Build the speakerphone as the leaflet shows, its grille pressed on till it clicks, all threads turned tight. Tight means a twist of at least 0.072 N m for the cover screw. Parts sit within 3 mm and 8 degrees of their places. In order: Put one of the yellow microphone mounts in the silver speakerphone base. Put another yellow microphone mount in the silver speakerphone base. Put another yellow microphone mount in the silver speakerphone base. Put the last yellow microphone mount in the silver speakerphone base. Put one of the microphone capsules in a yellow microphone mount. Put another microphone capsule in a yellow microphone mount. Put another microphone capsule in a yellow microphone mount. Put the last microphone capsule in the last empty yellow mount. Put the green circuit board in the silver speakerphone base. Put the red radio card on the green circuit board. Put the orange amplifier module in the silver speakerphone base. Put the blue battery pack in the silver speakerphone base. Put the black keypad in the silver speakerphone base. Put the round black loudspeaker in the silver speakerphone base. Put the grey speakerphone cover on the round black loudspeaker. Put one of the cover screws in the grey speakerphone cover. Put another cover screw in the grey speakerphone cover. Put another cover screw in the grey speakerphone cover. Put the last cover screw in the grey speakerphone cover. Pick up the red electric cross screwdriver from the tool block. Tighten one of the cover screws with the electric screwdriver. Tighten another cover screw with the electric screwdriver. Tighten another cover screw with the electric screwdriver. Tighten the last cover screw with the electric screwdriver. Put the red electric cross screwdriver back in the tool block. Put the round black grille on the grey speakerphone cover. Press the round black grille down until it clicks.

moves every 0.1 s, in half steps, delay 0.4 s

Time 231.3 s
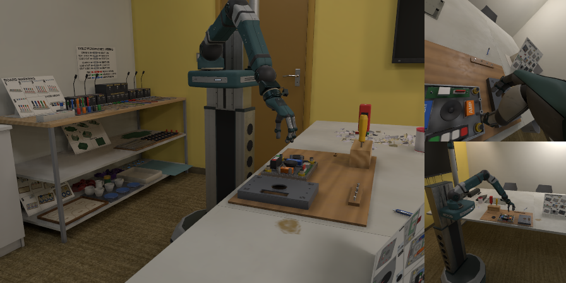C513 R561565549499600499537499407052t515513625i524580625m506580626e527449633

B549500506
B552500507
B556501508
B558501508
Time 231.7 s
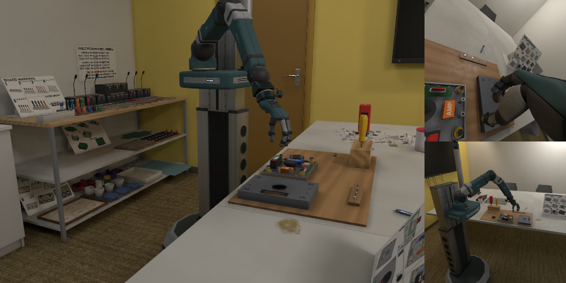C513 R553565535499600499539499408052t515513625i524580625m506580626e518449619

B560500506
B563500506
B565501508
B567501509
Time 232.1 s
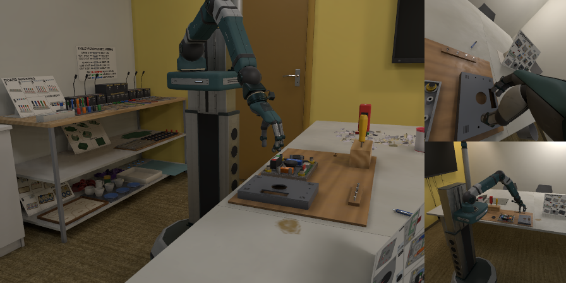C513 R544565517499600499541499409052t515513625i524580625m506580626e507449601

B569501507
B571500507
B572500508
B573501510
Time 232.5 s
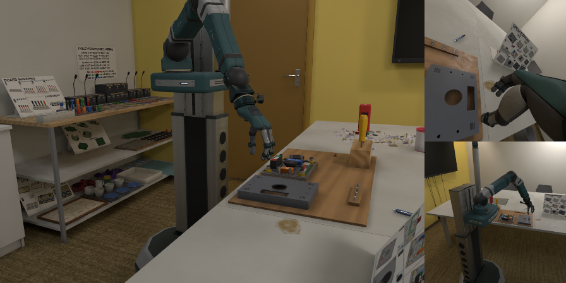C513 R532565495499600499543499410052t515513625i524580625m506580626e493449578

B573501510
B573501508
B574501508
B575501508
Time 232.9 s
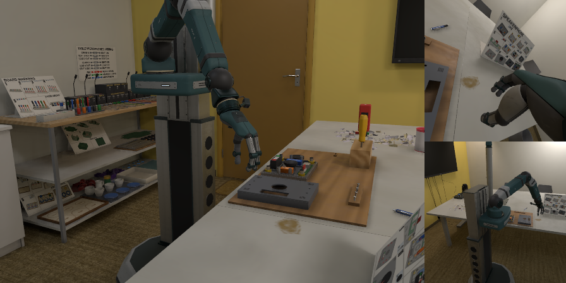C513 R519565470499600499545499411052t515513625i524580625m506580626e479449552

B575501508
B574501509
B573501508
B572500508
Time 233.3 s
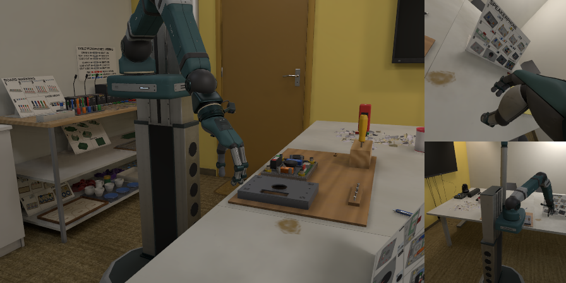C513 R507565444499600499548499412052t515513625i524580625m506580626e465449525

B571500508
B570501509
B568501509
B566500507
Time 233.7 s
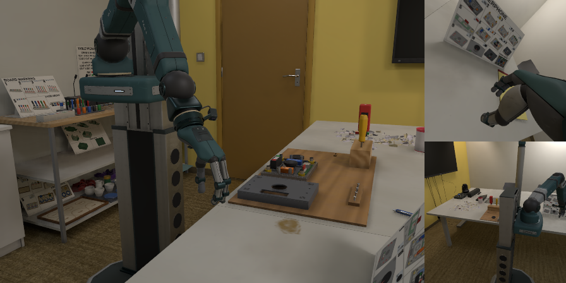C513 R496565417499600499550499413052t515513625i524580625m506580626e451449497

B565500507
B562501509
B559501508
B557500505
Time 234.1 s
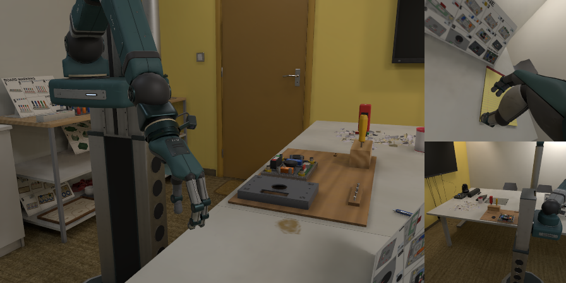C513 R486565392499600499552499415052t515513625i524580625m506580626e439449470

B555500505
B552500507
B548500507
B544500506
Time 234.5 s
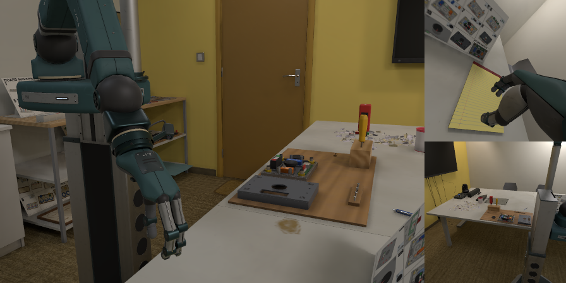C513 R478565369499600499554499416052t515513625i524580625m506580626e429449446

B541500506
B538500505
B534500504
B530500504
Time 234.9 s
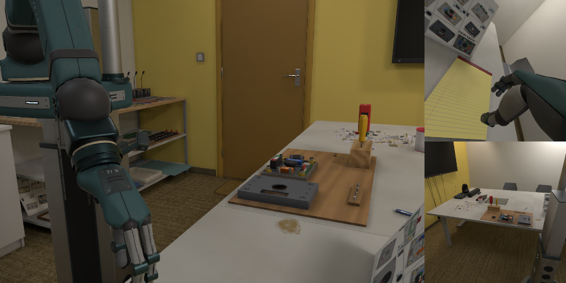C513 R471565350499600499556499417052t515513625i524580625m506580626e420449425

B526500504
B522500503
B518500502
B514500502
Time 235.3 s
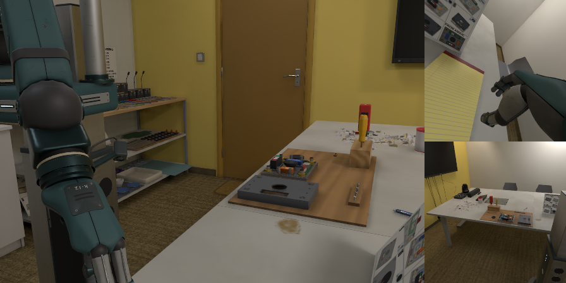C513 R466565336499600499557499418052t515513625i524580625m506580626e415449410

B510500502
B505500501
B502500501
B500500506
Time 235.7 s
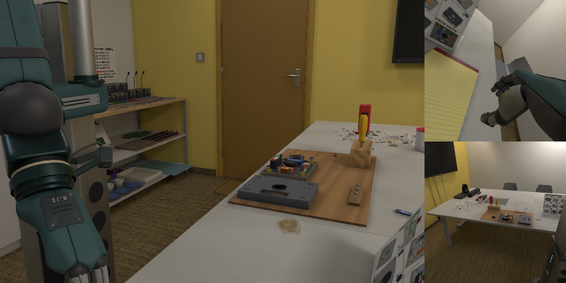C513 R464565329499600499558499418052t515513625i524580625m506580626e411449402

B500500514
B500500523
B500500531
R502500501 B500500538
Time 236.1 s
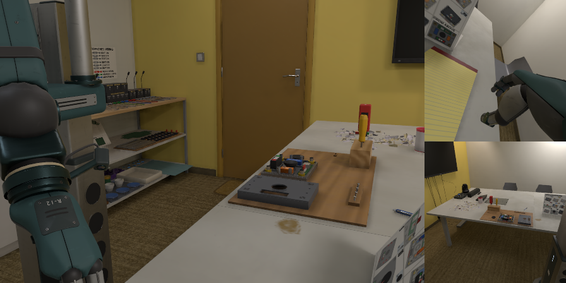C513 R464565327499600499558499419052t515513625i524580625m506580626e411449399

B500500545
B500500552
B500500559
R500498503 B500500564
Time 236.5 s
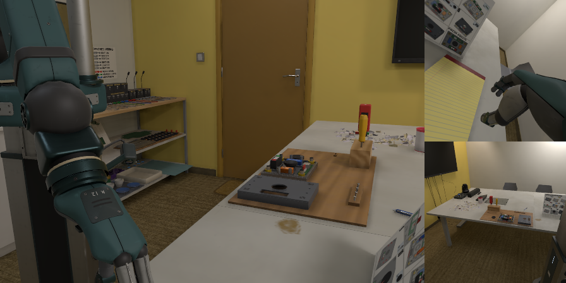C513 R475565335499600499564499423052t515513625i524580625m506580626e416449402

B500500569
B500500573
R500500500 B500500576
B500500578
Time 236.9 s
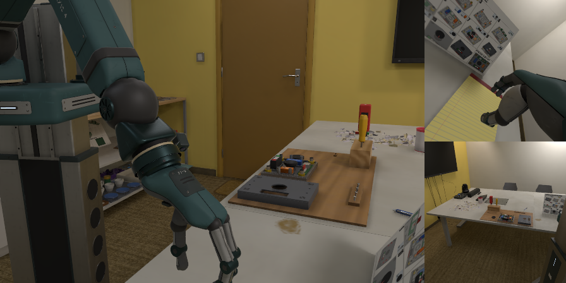C513 R498565354500600499576499435052t515513625i524580625m506580626e427449409

B500500580
B500500582
B500500581
B500500581
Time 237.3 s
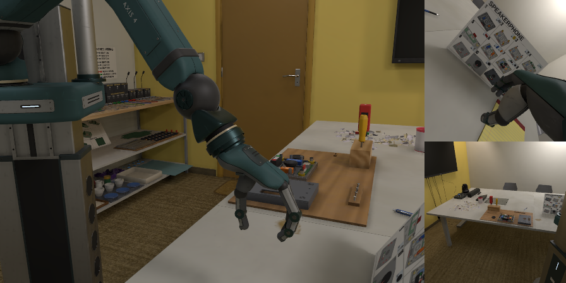C513 R522565386500600499589499454052t515513625i524580625m506580626e440449423

B500500579
B500501576
B500501573
B500501568
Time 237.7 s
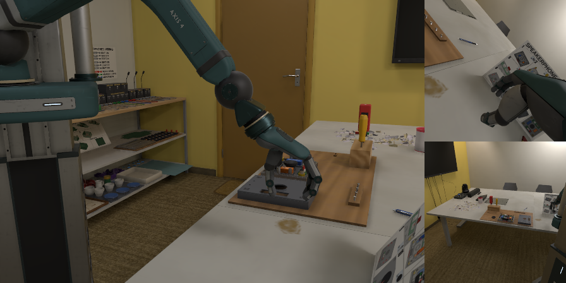C513 R540565425500600499597499477052t515513625i524580625m506580626e451449441

B500501564
B500501558
B500501552
B500501545
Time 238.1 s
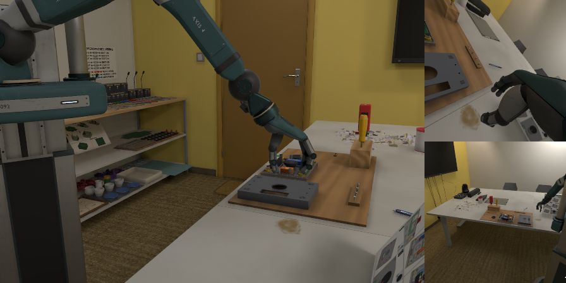C513 R547565465501600499600499501052t515513625i524580625m506580626e458449460

B500501537
R500500497 B500501530
B499501522
B499501514
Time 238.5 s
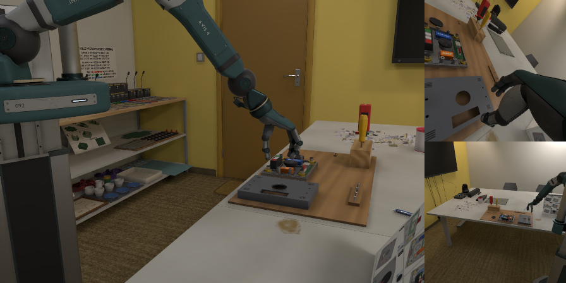C513 R547565495501600499598499518052t515513625i524580625m506580626e459449476

R500498497
hold
R500500500
hold
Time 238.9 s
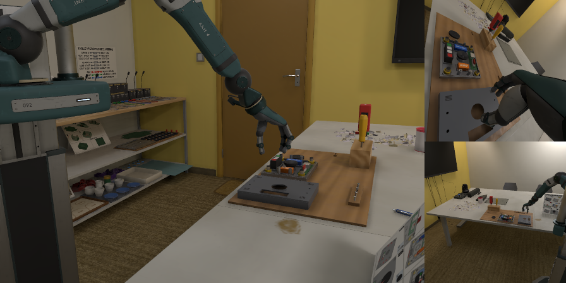C513 R545565509501600499597499526052t515513625i524580625m506580626e459449484

hold
hold
B504500504
B515500515
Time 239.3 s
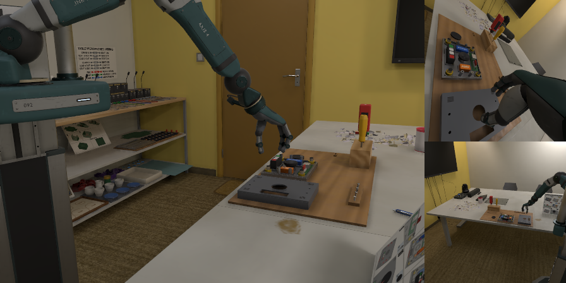C513 R544565510501600499596499526052t515513625i524580625m506580626e459449485

B528501527
R504502498 B535501530
B532500523
B518500511
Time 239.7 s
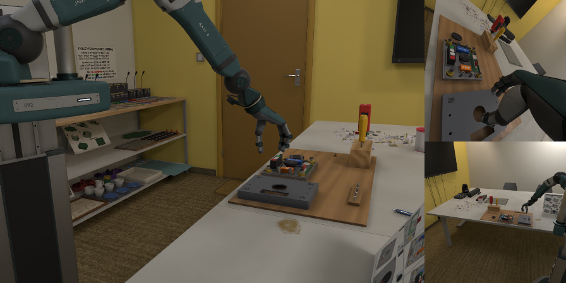C513 R544565512501600499596499528052t515513625i524580625m506580626e459449485

hold
hold
R497498500
hold
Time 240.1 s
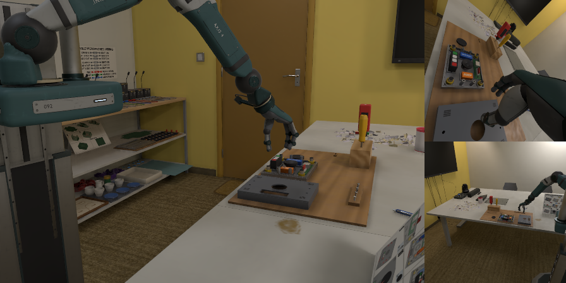C513 R552566518501600499593499536052t515513625i524580625m506580626e468449485

hold
hold
hold
hold
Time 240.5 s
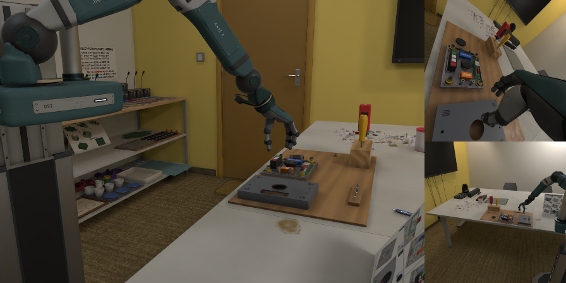C513 R552565518501600499593499536052t515513625i524580625m506580626e469449484

hold
R504504495502504501500t500492500i500508500m500509500
R509510489506510502500t500480500i500520500m500520500
R514516483509516502500t501480500i499517501m500520500
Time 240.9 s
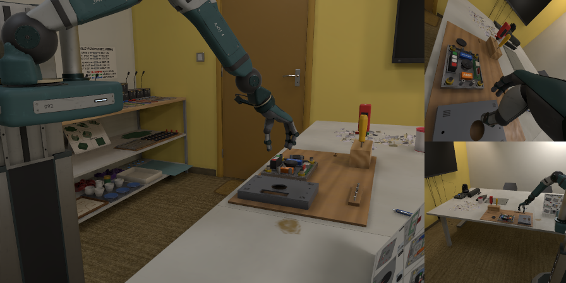C513 R551565518501600499593499536052t515513625i524580625m506580626e469448484

R519522476510520503500i499510500
R522524472513524506500i500504499
R525528469515528507500
R526528467515528504500
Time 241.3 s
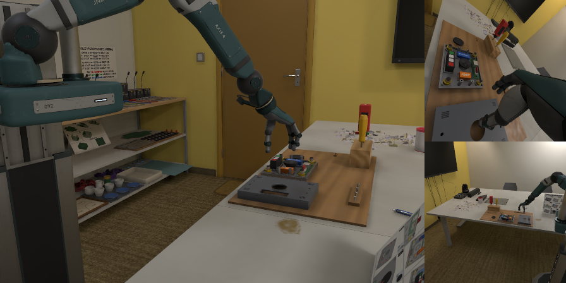C513 R553567517500600502595499531079t515500626i524594626m506594626e469450484

R525530466515528504500
R525530466515528504500
R525530469515528504500
R522528472513524503500
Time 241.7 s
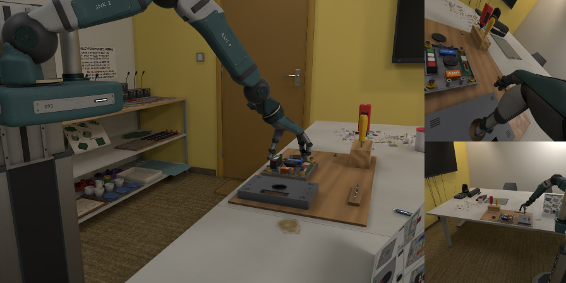C513 R558573511497599512599502512094t515492624i524601625m506602626e473455481

R518526474512520502500
R515526478509516502500
R512524484507512501500
R506522489504508501500
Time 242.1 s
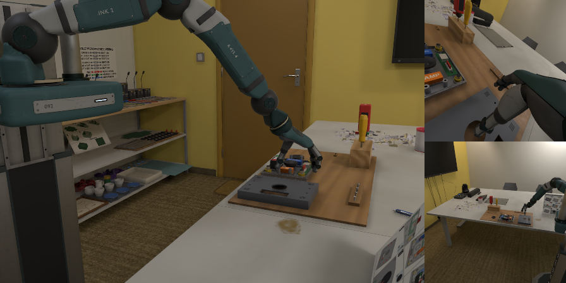C513 R563579505497597524600505491095t516492624i524602625m506602626e476463478

R502516494
hold
R501502498
hold
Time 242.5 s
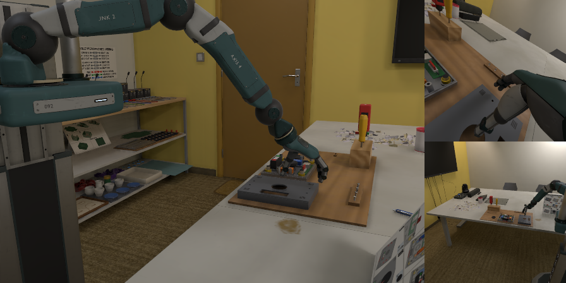C513 R566585502499595530598507481095t516492624i524602625m506602626e478469475

hold
R500512500
R499524502
R499530502
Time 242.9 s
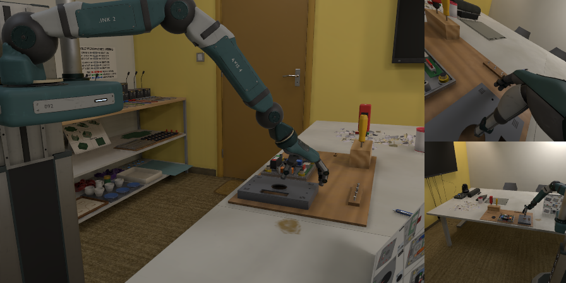C513 R566587501499595530598507480095t516492624i524602625m506602626e479471475

R500530500
R500522500
R498514499
R498508499
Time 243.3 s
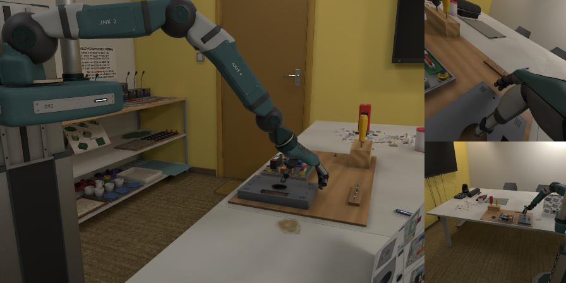C513 R566590501499595530598507480095t516492624i524602625m506602626e479473475

hold
hold
hold
Rt500505500i500494500m500496499
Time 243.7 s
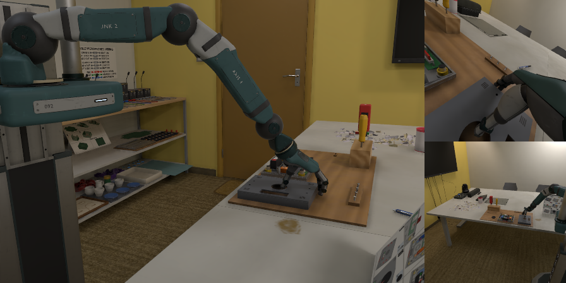C513 R566594501499595530598507480095t516492624i524602625m506602626e480478475

hold
Rt500505500i500495500m500495500
Rt499504500i499500500m500494500
Rt499505500m500494500
R500498500t499500500m500495500
Rt500499500i500499500m500499500
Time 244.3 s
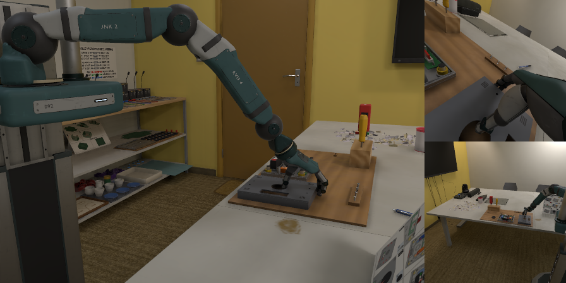C513 R566595501499595530598507480086t516497625i524597625m506598625e480478475

Rt500512501i500493501m500494500
Rt501527500i500487501m500489499
Rt501536498i500483502m500484499
R500492497
R499478494i499482501m500483498
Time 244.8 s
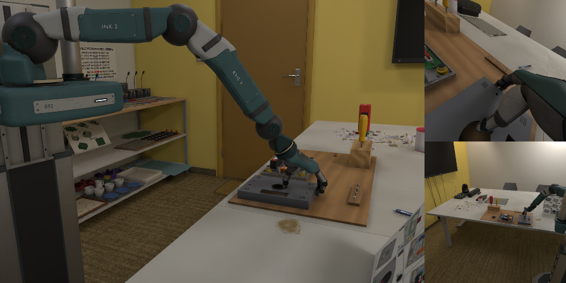C513 R566595501499595530598507480083t515497624i523597625m506593625e480478475

R502460481501502498500t502533497
R507446459500506500500t503533497
R508438442500510500500
R509434431500512500500
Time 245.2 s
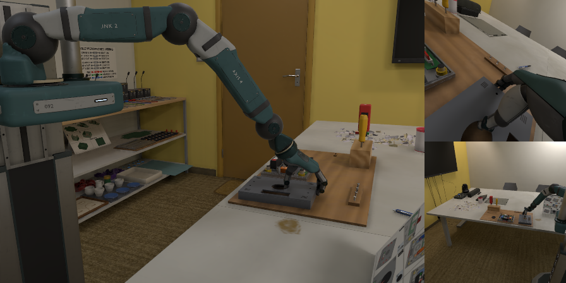C513 R566593501499595530598507480077t514502625i524596626m507592625e480478475

R510434426499512502500
R510434426499512502500t504533497
R510440429499512502500
R510448436500510503500
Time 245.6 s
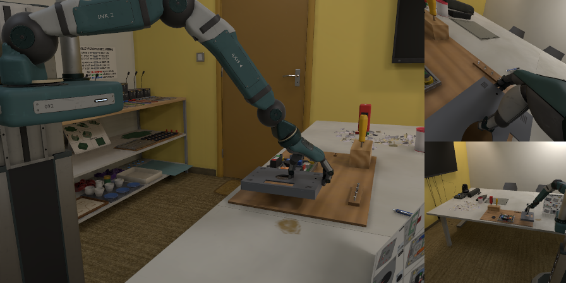C513 R568582491502595530596506474077t514502625i524595626m507592625e479468471

R507456447500510500500
R506464457500508500500
R503472467
R503480477499504502500
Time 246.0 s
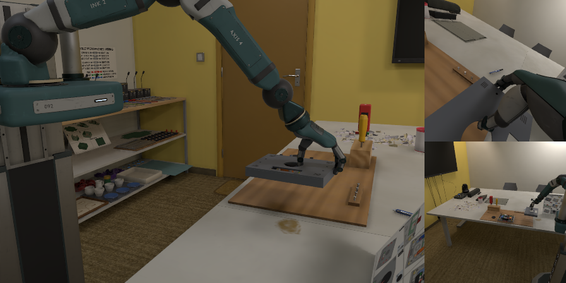C513 R570568475505595530594506466077t515502625i524595626m507592625e477457463

R502490488
R501494496
hold
hold
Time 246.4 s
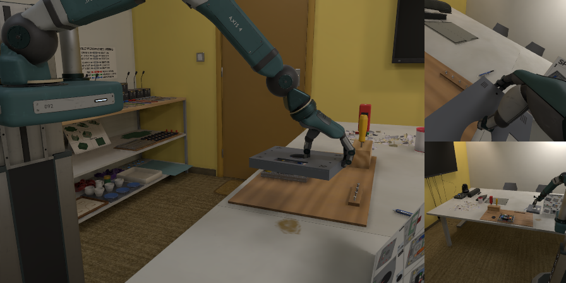C513 R572561466506595530592506461077t515502625i524595626m507592625e475452459

hold
B500500498
Rt504533497m499483498 B499500493
B499500486
B498500479
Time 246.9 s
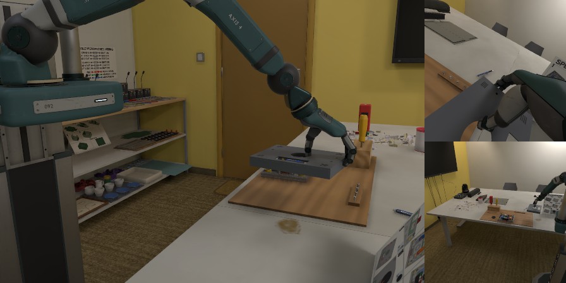C513 R572560465506595530592506461077t515502625i524595626m507592625e475451458

B497500472
R498498499 B497500465
R498498499 B496500458
B495500452
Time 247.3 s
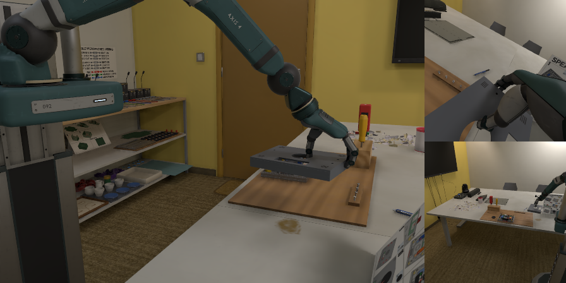C513 R571560460507595529591506458077t517502625i523595626m506592625e474451456

B495500447
R500498500 B495500442
B494500436
Rt501533497 B493500432
